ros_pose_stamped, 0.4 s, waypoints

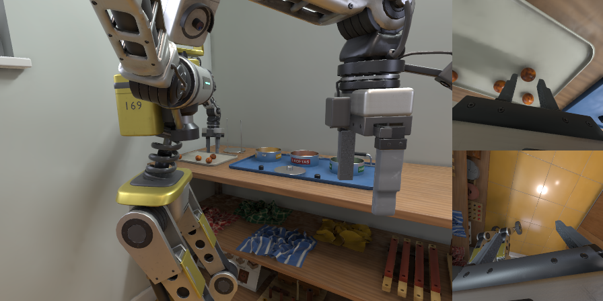R 376 -414 212, 0 0 -100, 0 -100 0, 110. L 22 599 48, -5 -14 -99, 95 -32 0, 41. Base. Camera 239 -756 332, -10 97 -20, 99 10 -4
right_pose: {position: {x: 0.3759, y: -0.4136, z: 0.2117}, orientation: {x: -1.000, y: 0.000, z: 0.000, w: 0.000}}
right_gripper: {position: 0.1100}
left_pose: {position: {x: 0.0217, y: 0.5993, z: 0.0483}, orientation: {x: 0.809, y: 0.583, z: -0.062, w: 0.044}}
left_gripper: {position: 0.0414}
base: {forward: 0.0000, left: 0.0000, turn_left: 0.000}

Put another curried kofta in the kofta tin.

right_pose: {position: {x: 0.3761, y: -0.4132, z: 0.2120}, orientation: {x: -1.000, y: 0.000, z: 0.000, w: 0.000}}
left_pose: {position: {x: 0.0226, y: 0.6001, z: 0.0217}, orientation: {x: 0.809, y: 0.582, z: -0.061, w: 0.044}}
left_gripper: {position: 0.0351}
base: {forward: 0.0001, left: 0.0000, turn_left: 0.000}
